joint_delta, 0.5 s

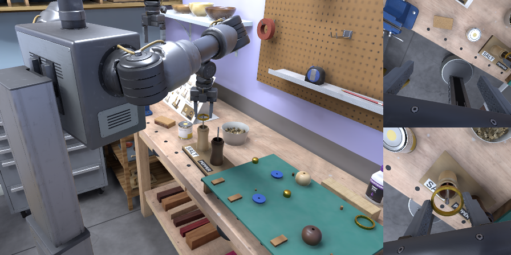R joints 99 -2 -118 78 -63 13 -44, 558 -19 197, 3 2 -100, 58 -81 0, 53. L joints 136 26 -130 88 -75 41 144, 554 289 468, 0 0 -100, 0 -100 0, 110. Torso joints 918. Base. Camera -319 -783 725, 65 61 -45, 69 -72 1

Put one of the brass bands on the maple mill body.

R444489473462531468481490 B500500500
